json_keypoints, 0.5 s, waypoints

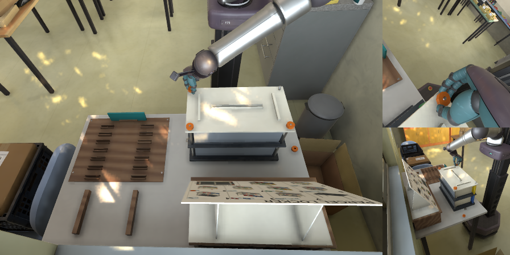R 337 -180 252, 1 -1 -100, -91 -41 -1, 19, tips 15 29 124, 25 63 125, 6 63 125, -10 43 56, -22 42 51. Base. Camera 1000 -123 917, -57 -6 -82, -3 100 -6
{"arm": {"points": [335.5, -179.1, 372.4, 354.3, -171.9, 252.5, 318.9, -187.7, 252.3], "thumb": [14.9, 29.1, 124.1], "index": [24.8, 63.0, 125.3], "middle": [5.6, 62.8, 125.1], "ring": [-10.1, 43.3, 55.7], "little": [-21.8, 41.7, 51.3]}, "base": [0.0, 0.0, 0.000]}

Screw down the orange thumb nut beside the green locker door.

{"arm": {"points": [336.3, -181.1, 373.0, 345.3, -188.7, 253.0, 327.1, -173.5, 253.0], "thumb": [15.8, 46.2, 119.1], "index": [22.4, 52.5, 122.1], "middle": [5.8, 53.3, 121.1], "ring": [-10.2, 43.6, 55.3], "little": [-21.1, 40.9, 52.1]}, "base": [0.0, 0.1, 0.000]}
